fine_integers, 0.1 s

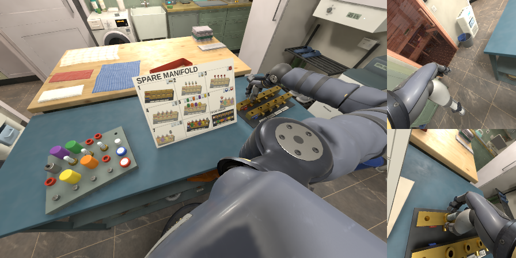R 282 -678 67, 0 0 -100, 75 -66 0, 30, tips 11 22 125, 24 66 125, 6 67 125, -10 41 65, -22 39 59. L 296 558 239, 0 0 -100, -88 -48 0, 96, tips 15 12 123, 21 -106 124, 4 -106 125, -13 -107 122, -28 -104 102. Base. Head -45 52. Camera 101 -53 525, 43 -43 -79, -71 -70 0
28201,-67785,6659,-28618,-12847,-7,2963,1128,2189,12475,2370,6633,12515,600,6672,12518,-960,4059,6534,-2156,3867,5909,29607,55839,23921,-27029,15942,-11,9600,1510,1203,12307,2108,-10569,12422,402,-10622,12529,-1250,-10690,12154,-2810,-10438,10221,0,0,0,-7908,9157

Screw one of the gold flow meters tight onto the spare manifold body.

28919,-67083,6653,-28636,-12858,-52,2320,1628,2889,12375,2355,6580,12490,597,6698,12527,-961,4048,6486,-2130,3918,5865,29606,55840,23914,-27034,15945,6,9600,1510,1203,12307,2108,-10568,12422,402,-10621,12529,-1250,-10690,12154,-2810,-10438,10221,-3,0,2,-7906,9157
